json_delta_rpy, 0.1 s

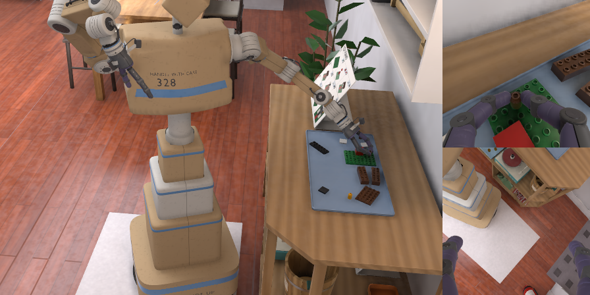R 370 -193 1287, 2 40 -92, 91 36 18, 126, tips 0 -74 146, 0 74 147. L 269 776 824, 63 52 -58, 64 -77 1, 9, tips 0 13 145, 0 -13 146. Base. Camera 1832 -320 2058, -79 22 -57, 25 97 2

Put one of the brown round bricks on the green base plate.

{"left": {"grip": 0.00}}
